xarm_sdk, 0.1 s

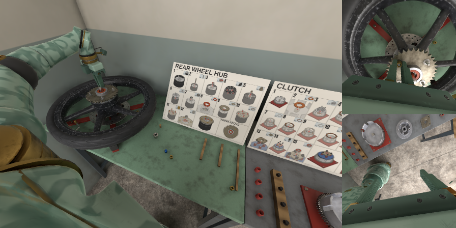R 313 -477 341, 1 1 -100, 1 -100 -1, 110. L 418 680 168, -1 0 -100, -3 -100 0, 12. Base. Head 35 45. Camera 151 46 530, 58 41 -71, 57 -82 0
right.set_servo_cartesian([312.9, -476.9, 341.2, -179.7, -0.6, 0.4])
right.set_gripper_position(850)
left.set_servo_cartesian([418.2, 679.6, 167.6, -179.8, 0.4, -1.7])
left.set_gripper_position(94)
base.move(0.0, 0.0, 0.0)
head.move(34.9, 45.0)

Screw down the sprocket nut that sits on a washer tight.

right.set_servo_cartesian([313.3, -476.7, 341.1, -179.7, -0.5, 0.4])
left.set_servo_cartesian([419.5, 680.0, 167.2, -179.8, 0.4, -30.2])
left.set_gripper_position(55)
base.move(0.0, -0.1, 0.0)
head.move(34.8, 45.0)
